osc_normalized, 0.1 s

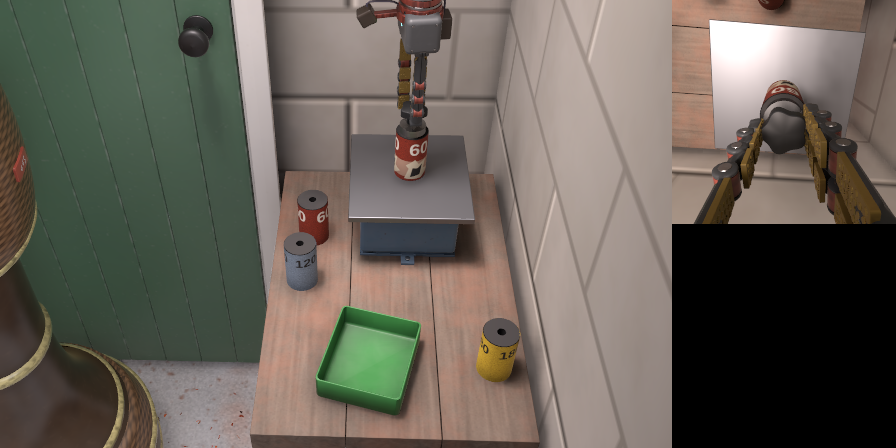R 843 34 267, 1 1 -100, 0 100 1, 38. Camera 641 -971 976, 5 72 -69, 100 -8 -1

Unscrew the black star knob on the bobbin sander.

[0.000, 0.000, 0.000, 0.009, -0.005, 0.329, 0.57]
